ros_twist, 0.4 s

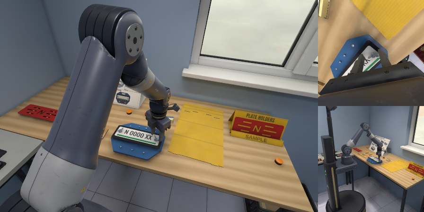R 517 -103 861, 0 0 -100, -55 -84 0, 44. Base. Camera 3 -216 1426, 78 17 -60, 25 -97 5

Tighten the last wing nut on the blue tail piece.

twist: {linear: {x: -0.021, y: 0.004, z: 0.000}, angular: {x: 0.00, y: 0.00, z: 0.00}}
gripper: {position: 0.044}
cmd_vel: {linear: {x: 0.000, y: 0.000}, angular: {z: 0.000}}
